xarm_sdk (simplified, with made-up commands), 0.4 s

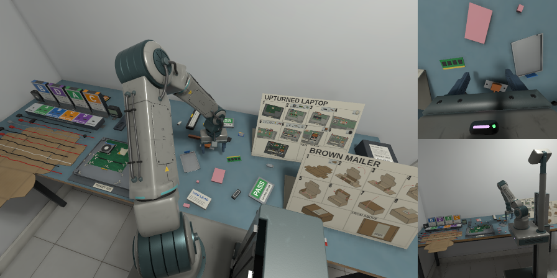R 74 -466 62, 0 -1 -100, 94 35 0, 82. Base. Head -74 49. Camera -56 74 772, 18 -64 -75, -96 -27 0
arm.set_servo_cartesian([73.9, -466.2, 62.1, -179.9, 0.3, 110.7])
arm.set_gripper_position(633)
base.move(0.0, 0.0, 0.0)
head.move(-74.4, 48.7)

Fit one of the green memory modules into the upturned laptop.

arm.set_servo_cartesian([-16.2, -483.1, 42.9, -180.1, -0.1, 113.0])
base.move(-0.1, 0.0, 0.0)
